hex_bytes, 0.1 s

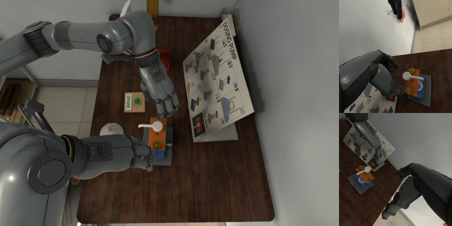R -85 465 120, 0 100 0, 96 0 27, 96, tips 17 -13 122, 29 106 123, 6 107 125, -18 107 121. L -12 557 303, -2 100 -5, -62 3 79, 52, tips 17 -12 124, 27 -81 125, 6 -81 125, -16 -82 121. Camera 844, 5 89 45, 100 -5 0

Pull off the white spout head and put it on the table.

80080080080080080000080080080080080080080080080080080080081A7B18147D87DD847749800800800800800800800800800800800800
